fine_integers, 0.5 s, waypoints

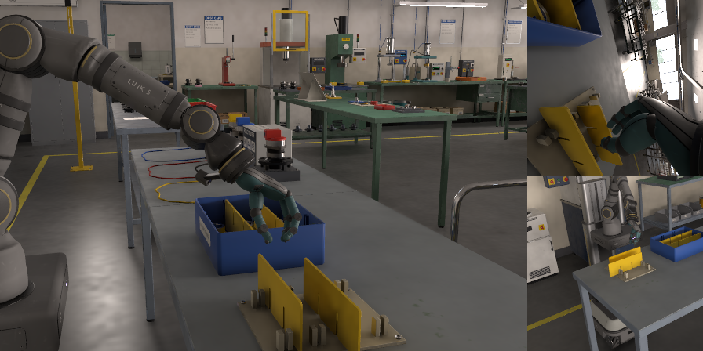R 526 -136 131, 1 -48 -88, 100 3 0, 15, tips 13 26 105, 18 54 105, 4 54 106. Base. Camera 273 -959 416, 27 94 -21, 96 -27 -1
52630,-13579,13122,19159,19683,-4908,1543,1283,2551,10476,1831,5356,10534,399,5351,10580,0,0,0

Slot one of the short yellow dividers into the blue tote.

51388,-18136,10617,19298,19640,-4832,1558,1293,2529,10479,1828,5363,10532,402,5358,10577,8,18,0
